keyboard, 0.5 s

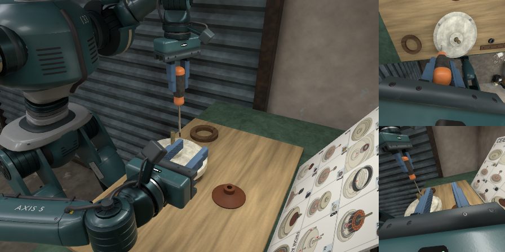R 3 296 433, 50 0 86, 86 0 -50, 44. L -28 256 672, 0 100 -1, -76 -1 -65, 29. Base. Camera 1318, 0 49 87, 100 0 0

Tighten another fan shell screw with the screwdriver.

L> a32 f5 w18 q58 x29
